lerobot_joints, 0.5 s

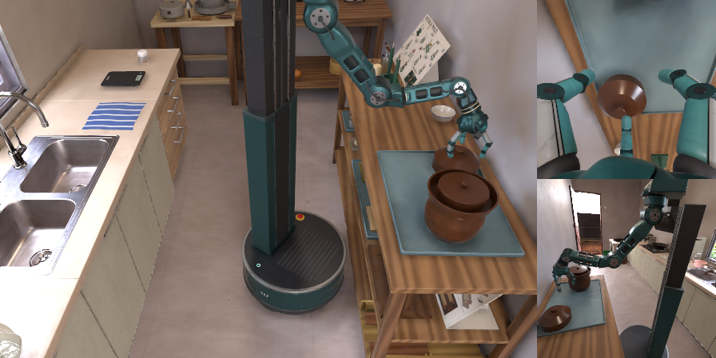R joints -27 32 73 -23 -67 -146, 587 212 191, 7 1 -100, -99 9 -7, 103, tips 0 -59 152, 52 30 153, -52 30 153. Torso joints 800. Base. Camera 711 -1179 1127, -44 61 -66, 82 57 -3
{"j1.pos": -27.1, "j2.pos": 32.1, "j3.pos": 72.6, "j4.pos": -23.1, "j5.pos": -67.1, "j6.pos": -145.5, "grip.pos": 70, "thumb_x.pos": 0.0, "thumb_y.pos": -59.4, "thumb_z.pos": 152.5, "index_x.pos": 52.0, "index_y.pos": 30.0, "index_z.pos": 152.7, "middle_x.pos": -51.9, "middle_y.pos": 30.0, "middle_z.pos": 152.6, "t1.pos": 800.4, "forward.pos": 0.0, "left.pos": 0.0, "turn_left.pos": 0.0}

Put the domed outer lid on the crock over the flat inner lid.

{"j1.pos": -33.8, "j2.pos": 33.8, "j3.pos": 61.3, "j4.pos": -15.6, "j5.pos": -52.8, "j6.pos": -157.0, "grip.pos": 70, "thumb_x.pos": 0.0, "thumb_y.pos": -59.7, "thumb_z.pos": 152.5, "index_x.pos": 52.3, "index_y.pos": 30.3, "index_z.pos": 152.6, "middle_x.pos": -52.9, "middle_y.pos": 30.5, "middle_z.pos": 152.5, "t1.pos": 800.4, "forward.pos": 0.0, "left.pos": 0.0, "turn_left.pos": 0.0}
